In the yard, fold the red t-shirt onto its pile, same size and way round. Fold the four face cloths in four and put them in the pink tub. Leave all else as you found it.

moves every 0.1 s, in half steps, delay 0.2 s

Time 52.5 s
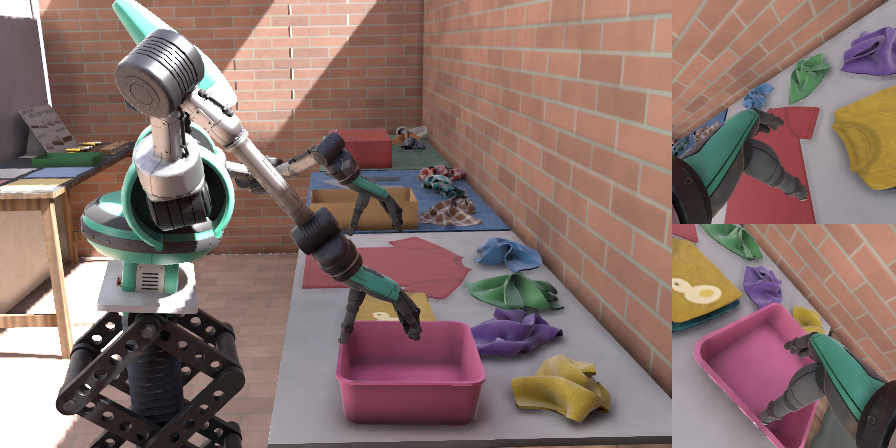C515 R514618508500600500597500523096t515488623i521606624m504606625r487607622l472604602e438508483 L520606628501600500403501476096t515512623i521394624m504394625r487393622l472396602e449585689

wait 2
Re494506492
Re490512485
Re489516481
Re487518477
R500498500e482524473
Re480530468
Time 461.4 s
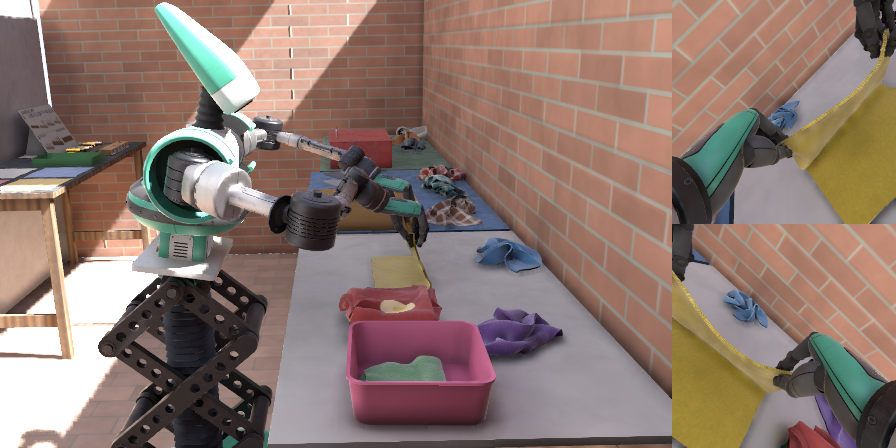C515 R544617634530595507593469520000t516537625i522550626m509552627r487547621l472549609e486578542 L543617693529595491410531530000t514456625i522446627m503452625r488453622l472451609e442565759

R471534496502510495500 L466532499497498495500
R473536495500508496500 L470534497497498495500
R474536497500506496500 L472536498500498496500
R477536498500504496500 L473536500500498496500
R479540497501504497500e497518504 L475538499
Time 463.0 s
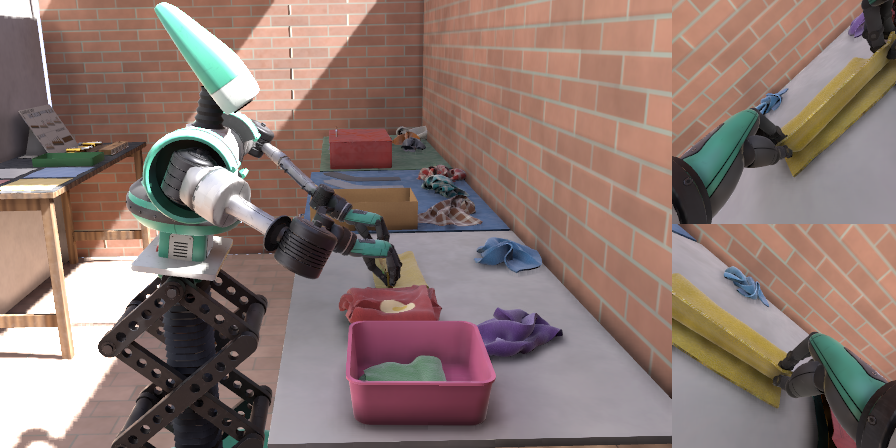C515 R529640632539592503592461508000t516537625i522550626m509552627r487547621l472549609e483591544 L527640692538592489412539525000t515456625i522446627m503452625r488453622l472451609e434569761

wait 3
R500498500t504537481i497480490m496489493r500502501l500502500 L500498500501500502500t505465482i497523489m502509495r500498500l500498500
Rt501518492i499495497m496499497r500509501l498509501 L500496500t503486493i498508496m501496498r499490501l499491501
R500496500501500502500t500495499i499512501m497513499r500518501l499519501 L500496500501500502500t501512499i499490499m501482501r500485500l499481501
R502496499t500485500i499519500m499514500r500520500l500520500 L500496500501500502500t501521500i499485499m500481500r500483500l500479500
R502496499499500503500t500482500i499519499m499515499 L500496500501500502500t501524499i499484498m501482500l501486499
R500496500499500503500t500488500i500511499m499509500r500508499l501507499 L500496500501500502500t500515500i500490500m501491500r500491500l501493499
R498496501499500503500t500497500i500503500 L500496500501500502500t500505500i500497500m501497500
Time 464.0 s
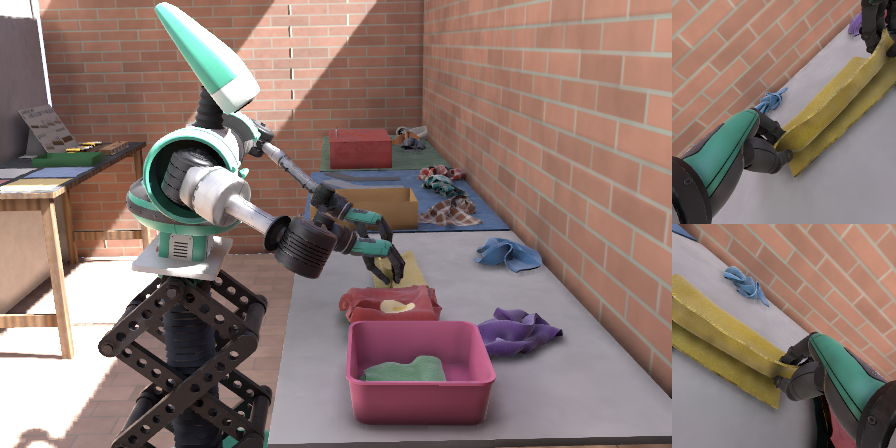C515 R529640632538592503592462508012t515534624i521560626m505562626r487563622l471566610e483591544 L527639692536593490411538526011t515464624i521438626m503437626r487438622l471434610e434569761

R500496500m500501500 L500496500499500503500
R500496500501500502500 Lt500499500i500501500
R500498500 Lt500499500
hold
hold
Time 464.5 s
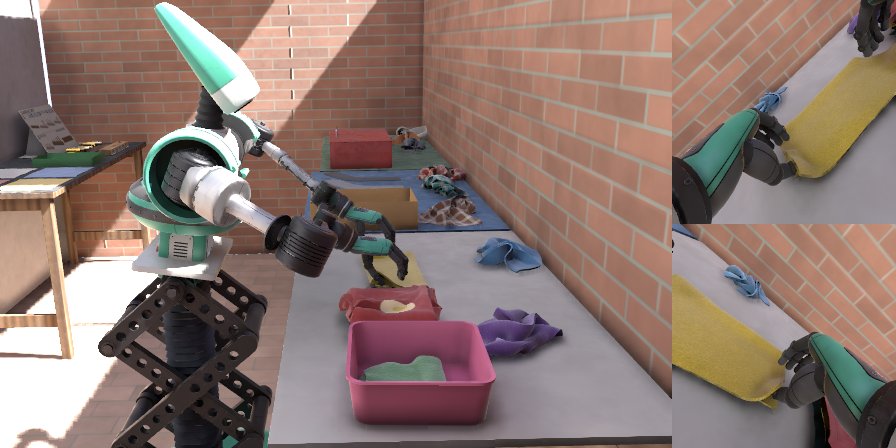C515 R529639632536593503593464508033t515523625i521571626m504570625r487571621l472573609e483590544 L527638692535593490410536526034t515478624i521429625m504429625r487430622l472427609e434569761

R491488500499500503500t500495500i500505500m500505500r500505500l500505500 L493486499502500504500t500504500i500496500m500497500r500496500l500496500
R485476501498500505500t500490500i500511500m500511500r500511500l501509500 L485474501503500505500
R482464500499500507500t500485500i500515500m500515501r500514500l500515500e505480497 L482464504503500507500m500497500
R485462501500498509500t500483500i500517500m500517500r500516500l500514499 L483464506502500508500t500501500
R491460504498492510500t500482500i500517500m500517500r501516500l500513497 L486464509502504508500
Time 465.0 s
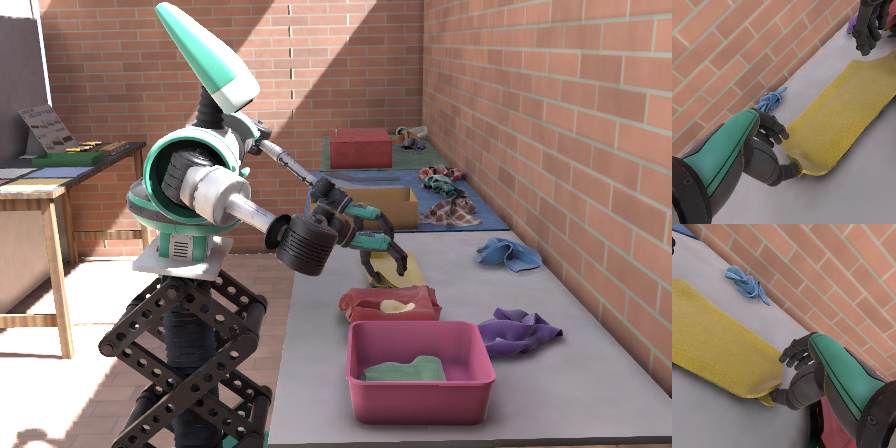C515 R527636632533594503594466508046t515517625i521578626m504578625r487579621l473580610e483590544 L525635693532594491409534526039t515480624i521426625m504427625r487426622l472424609e432568761

R500462509498486510500t500486500i500513500m500513500r501512500l500511496 L491468513502508508500
R503462514498480510500r500508500 L496470515502512508500
R504462518498474510500 L497472517503514507500
R503466521497468508500 L496474520503516505500
R502468523499464507500r500501500e502468486 L497476521503518505500
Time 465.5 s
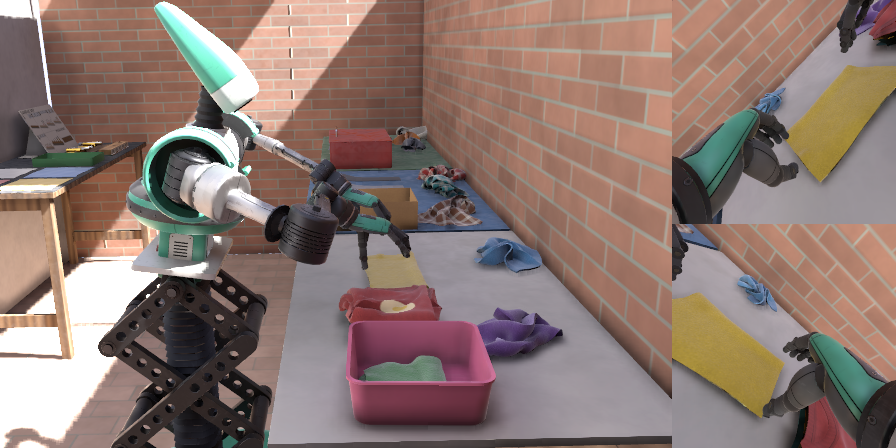C515 R526626634525597504595475519089t515495625i521599626m504599626r488599622l473597606e484584542 L522627696525596491409527532040t515481624i521425625m504426625r487426622l472423609e426565762

R503474525498462505500e501470488 L498478523501518506500
R505478524498462505500e501474493 L499480521501518506500
R504486522496464506500 L498482519502516504500
R503492521496466506500 L497486517502512504500
R505496520498468505500 L499486516502510504500
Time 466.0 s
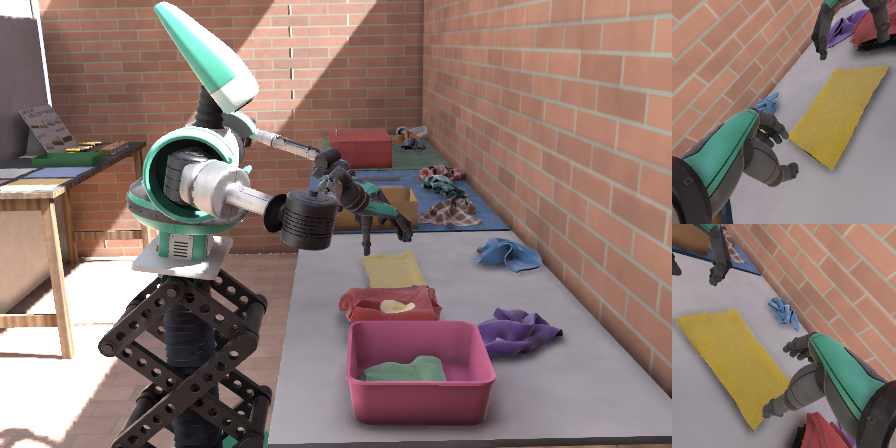C515 R527619641517598509585481549090t515494625i521599626m504599626r487600622l473598606e485576539 L521621701519598490414522546040t515481624i521425625m504426625r487426622l472423609e421563762

R506498517498470505500 L499486516501510502500
R506500517497470504500 L498488514501510502500
R506502517497470504500 L499488516502510504500
R507502519497470504500 L498486514502508504500
R509502518497472504500 L498486514501508502500
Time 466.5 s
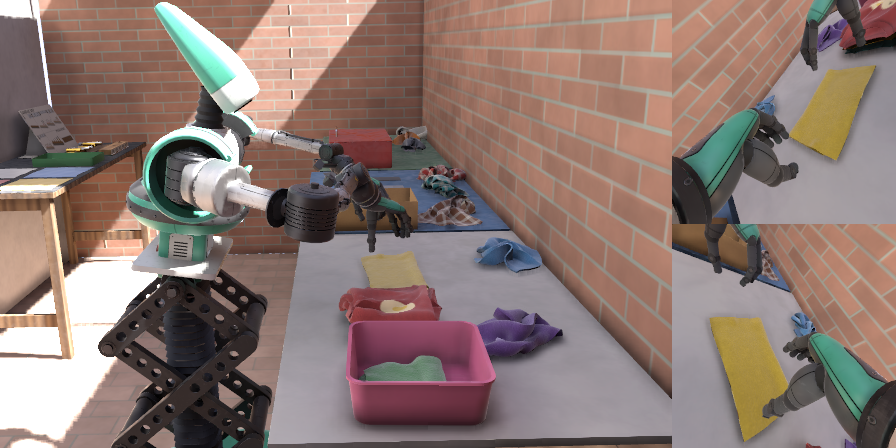C515 R528619646509599509568487572090t515494625i521599626m504599626r487600622l473598606e486573540 L521618705516598489418519554040t515481624i521425625m504426625r487426622l472423609e419562762

R509502518496470502500 L498490514501508502500
R508504516496470502500 L498490514502508504500
R508506516496470502500 L500490513502508504500
R511506517496470502500 L500490513501508502500
R511508517496470502500e514498529 L500490513503506501500
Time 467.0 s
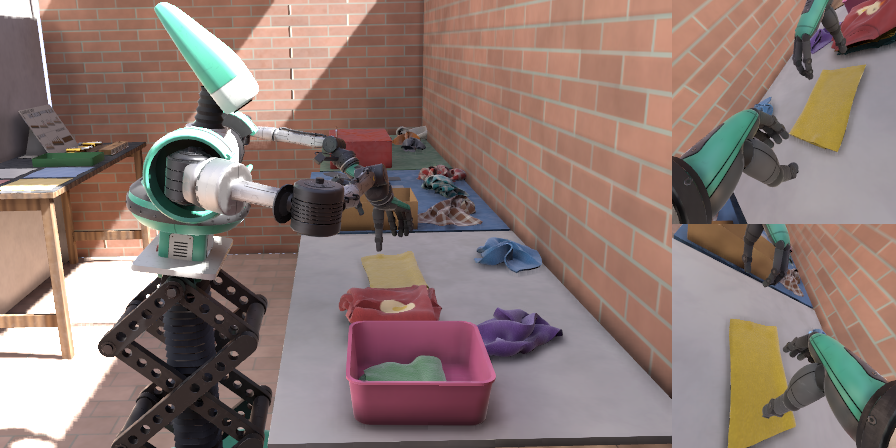C515 R530620650504600508547491588090t515494625i521599626m504599626r487600622l473598606e489572545 L520615709512599490422516561040t515481624i521425625m504426625r487426622l472423609e419562762

R511512517496470502500 L498492514503504501500
R510514515496470500500 L500494513501504502500
R510514515496470500500 L500494513501504502500
R511514514498474501500 L499496512500504500500
R511516513498476501500 L498498510500504500500
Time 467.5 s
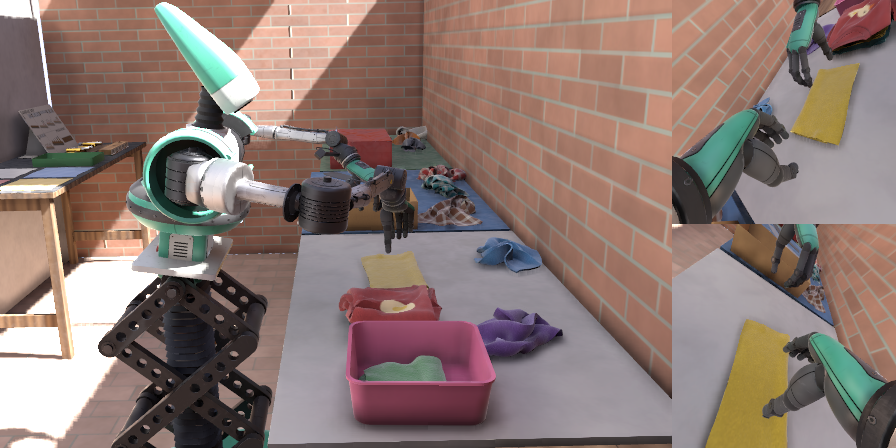C515 R532623655501600505521495598090t515494625i521599626m504599626r487600622l473598606e492573552 L520613713511599491425514565040t515481624i521425625m504426625r487426622l472423609e419562762

R506514508498482501500 L499500507
R503510507500486500500 L500498504
hold
R501500502499498498500
hold
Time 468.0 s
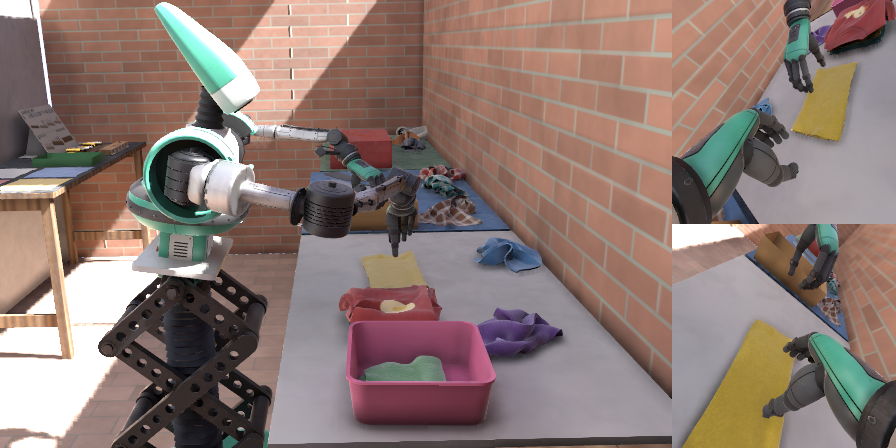C515 R534626657500600504504496600090t515494625i521599626m504599626r487600622l473598606e494576559 L520612715511599491427514566040t515481624i521425625m504426625r487426622l472423609e419562762

R500500500
hold
R500506504500498500500
R498512510
R496518515498496501500 L500500500
